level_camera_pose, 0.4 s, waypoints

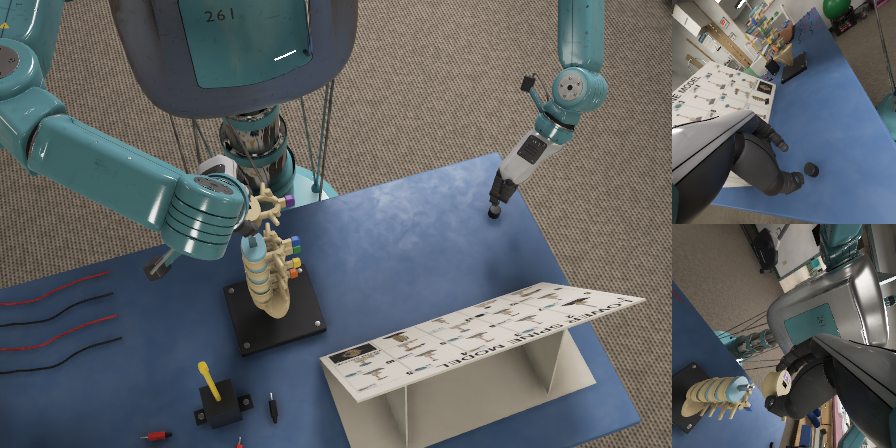R -106 798 460, 33 94 11, -32 0 95, 36, tips 15 22 124, 24 72 125, 7 73 125. L 318 1072 663, -2 100 -3, 66 3 75, 23, tips 15 -20 124, 15 -73 126, 7 -43 74. Base. Camera 1151, 1 87 48, 100 -1 0
R473700365533594511468500595036t500500500i500500500m500500500 L579768416498600497566503575023t500500500i500500500m500500500 B500500500

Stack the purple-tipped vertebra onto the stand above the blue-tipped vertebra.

R473705364533594510471500596021t503520495i499489498m500490497
